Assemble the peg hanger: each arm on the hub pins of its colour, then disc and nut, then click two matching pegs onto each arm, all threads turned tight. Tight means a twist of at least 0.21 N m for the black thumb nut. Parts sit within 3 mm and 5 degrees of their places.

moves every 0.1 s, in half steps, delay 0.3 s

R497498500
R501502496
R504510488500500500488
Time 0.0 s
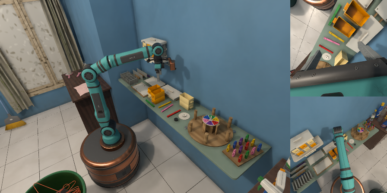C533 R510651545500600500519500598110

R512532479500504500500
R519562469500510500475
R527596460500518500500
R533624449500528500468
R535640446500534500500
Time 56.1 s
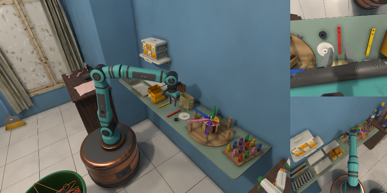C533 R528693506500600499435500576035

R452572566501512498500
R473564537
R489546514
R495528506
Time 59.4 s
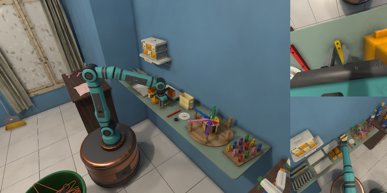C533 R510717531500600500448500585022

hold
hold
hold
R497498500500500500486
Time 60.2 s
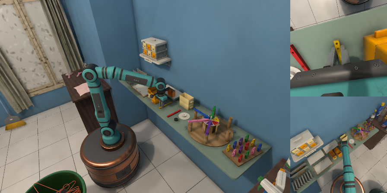C533 R510717531500600500448500585013

R497486500
R500474500500502500500
R500456500501506498500
R506422502500524500500
R512388502500542500500
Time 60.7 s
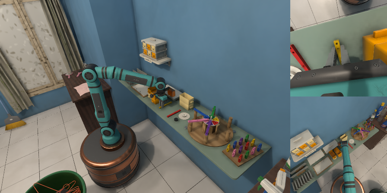C533 R510716531500600500448500585013

R526366506500560500500
R539364508500566500500
R545382511500558500500
R544406509500544500500
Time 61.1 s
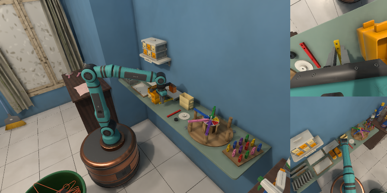C533 R511702531500600500462500593013

R533436506500524500500
R520458503500512500500
R509478502
hold
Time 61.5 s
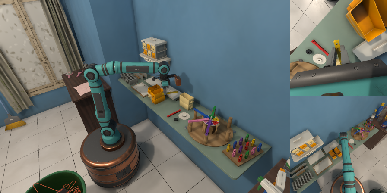C533 R519682533500600500495500600013

hold
hold
hold
B504497500
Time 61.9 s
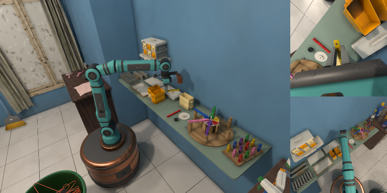C533 R521678533500600500498500600013

B511491500
B520483500
B527477500
B534471500
B541466500
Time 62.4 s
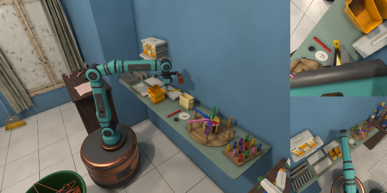C533 R523678531500600500498500600013

B546461500
B550457500
B553455500
B555454500
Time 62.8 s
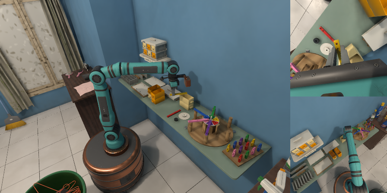C533 R535678516500600500498500600013

B556453500
B555453500
B553455500
R497498500 B550459500
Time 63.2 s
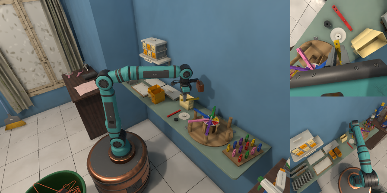C533 R553678494499600500498500600013

B545462500
B540467500
B533472500
B526478500
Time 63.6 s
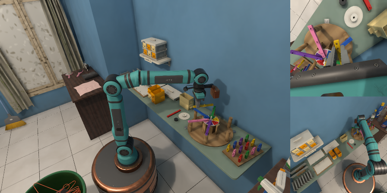C533 R571678472500600500498500600013

B518484500
B510492500
hold
hold
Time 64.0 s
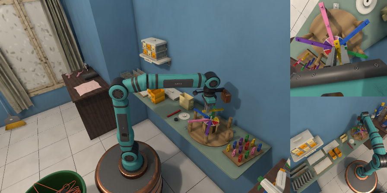C533 R581678459499600500498500600013

hold
hold
hold
hold
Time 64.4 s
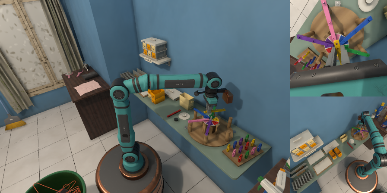C533 R582678457500600500498500600013

hold
R503488500
R512480497
R537476492
R561486488
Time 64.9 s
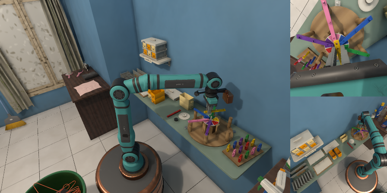C533 R583678457500600500498500600013

R574522485
R570554487500498500500
R546566491
R521556496
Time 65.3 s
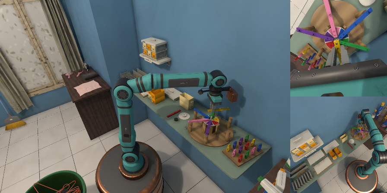C533 R590675456500600500498500600013

R503536500
R497520500
R498510499
hold
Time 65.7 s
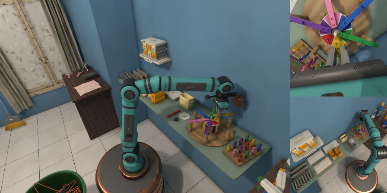C533 R598686454499600500497500600013

hold
hold
R499500502
R499504502
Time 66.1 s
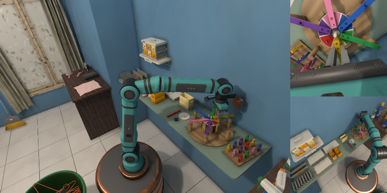C533 R598688454500600500497500600013

R499510502500502500500
R498514499
R498518499
R498518499
R497514500
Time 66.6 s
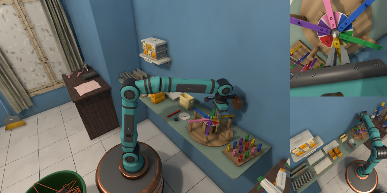C533 R598690455499600500497500600013

hold
R497502500
hold
hold
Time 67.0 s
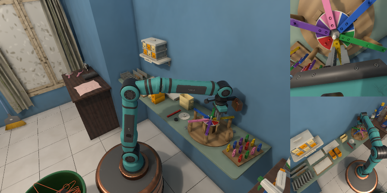C533 R598693455499600500498500600013

hold
hold
R498498499500500500510
hold
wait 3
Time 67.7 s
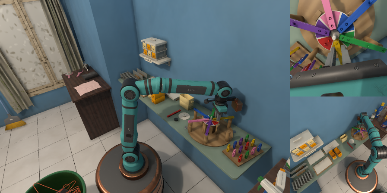C533 R598693455499600500498500600023

hold
R497492500
R497486500
R497472500
R496454502
R483418505500498500500
R464392510500492500500
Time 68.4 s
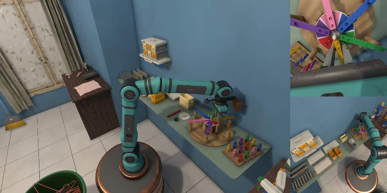C533 R598692455499600500498500600023

R423402520500488500500
R384438530500484500500
R357482544500480500500
R351508555500478500500
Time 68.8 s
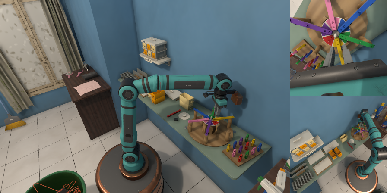C533 R595678456499600500495500600023

R354522567500476500500
R359528574500476500500
R362528582500474500500
R366528587500474500503
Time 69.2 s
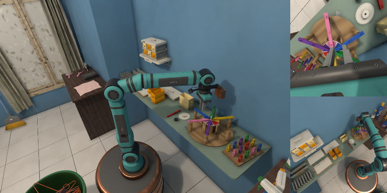C533 R571675464500600500483500599023

R371528597502474501500
R379532603502476501500
R395544608503478500500
R414564608503480500500
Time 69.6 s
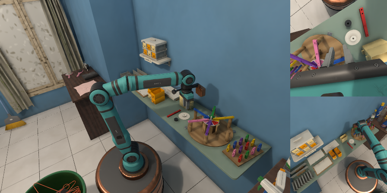C533 R547680478500600499468501595026

R441596586503482500500
R465620559502484501500
R483616530502488501500
R492592514
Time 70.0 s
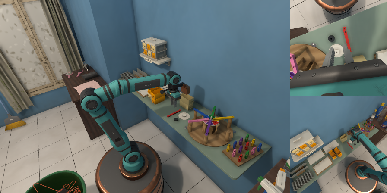C533 R529689496501600499455501589026

R496556505
R499532502
R500514500
hold
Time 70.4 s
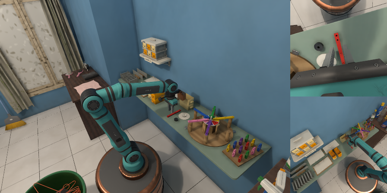C533 R526708502500600499449500586026

hold
R497498500
hold
hold
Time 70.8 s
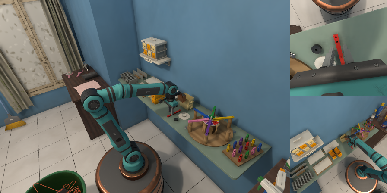C533 R526711502500600500449500586026

hold
R498504499
R498512499
R498520499
R498524499
R498522499
R498518499
hold
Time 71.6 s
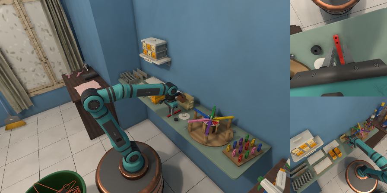C533 R526713502500600500449500586026

hold
R499498502
R499498502500500500474
hold
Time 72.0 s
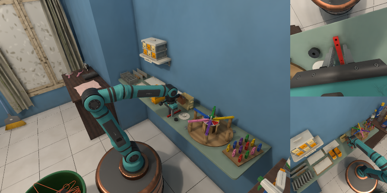C533 R526717502500600500449500586026

hold
hold
hold
hold
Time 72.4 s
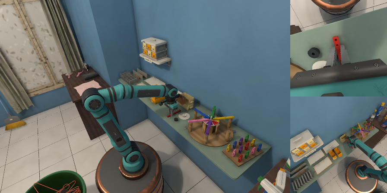C533 R526717502500600500449500586013

R498492499
R498484499
R498468499
R498446499500502500500
R501406493500514500500
R505372481500528500500
R518362453500544500500
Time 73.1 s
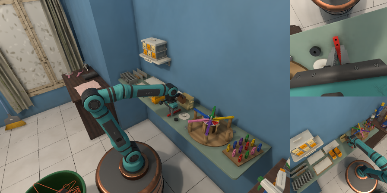C533 R526714502500600500449500586013

R534376422500554500500
R558410393498564499500
R578440378497568500500
R596460374497574500500
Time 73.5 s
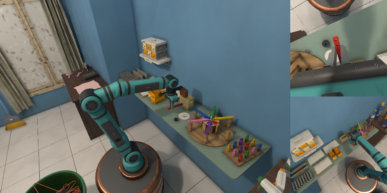C533 R528693497500600500466500594013

R608466379497576500500
R617468383498580499500
R622468390498578499500
R628468395498578499500
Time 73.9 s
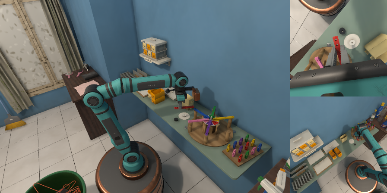C533 R542682477500600501507499600013

R634470403497574500500
R641472413497570500500
R643484425497564500500
R630520440498556499500
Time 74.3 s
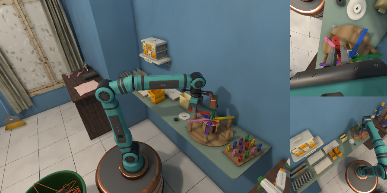C533 R563676458500600501552499586013

R606558454498548499500
R568576473498532499500
R534568486
R509546495
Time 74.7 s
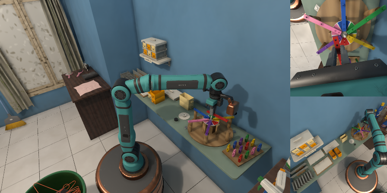C533 R587676446500600500580500560013

R501528498
hold
hold
hold
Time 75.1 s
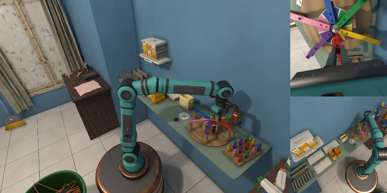C533 R594687443500600499586500552013

R497498500
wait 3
R498500499
R498504499
R497512500500502500500
R499516502
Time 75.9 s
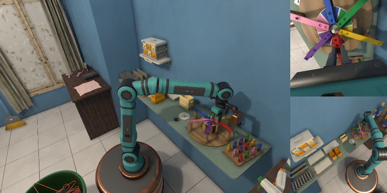C533 R594688443500600499586500552013

R499518502
R500516500
R497514500
R497508500
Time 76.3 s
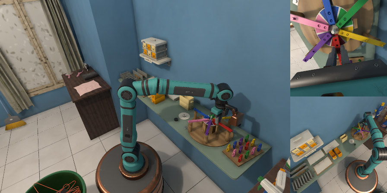C533 R594691443500600499586500551013

hold
hold
R498498499501500498510
hold
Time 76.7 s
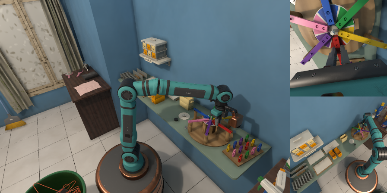C533 R594693443500600500586500551013

hold
hold
hold
hold
R497494500
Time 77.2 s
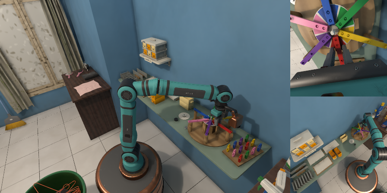C533 R594693443500600500586500551023

R497488500
R497476500
R495462503
R477436510
R451420520500502500504
R415436539500506500500
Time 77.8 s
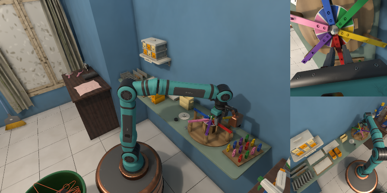C533 R594691443501600500586499551023

R386470559500508500504
R376502580499510502500
R381512594500510500504
R392516609502512501500
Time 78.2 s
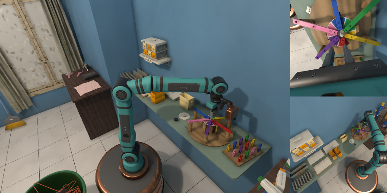C533 R585680447501600500587500549031

R400518618502512501503
R414518626502512501500
R426522630502510501504
R449540628502510501500
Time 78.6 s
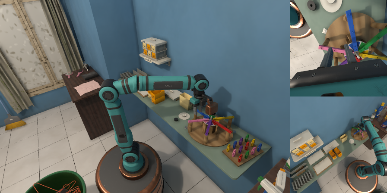C533 R564682464501600500590500543038

R467566617502510501500
R484598587502510501500
R492616555502508501500
R496608525
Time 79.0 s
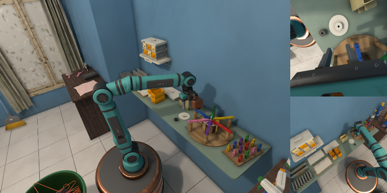C533 R553688486500600499593500537042

R498582509501502498503
R497550503501502498500
R497528500
hold
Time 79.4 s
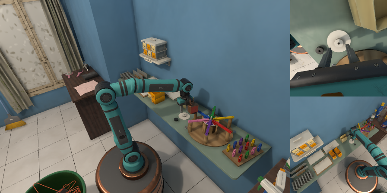C533 R551707496499600500594501533042

hold
R500498500
hold
hold
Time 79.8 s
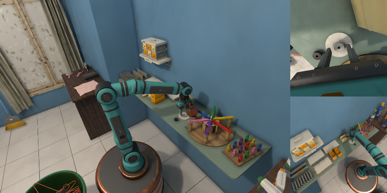C533 R551712496500600500595500533045

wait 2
R497502500
R497506500
R497512500
R498516499
R498516499
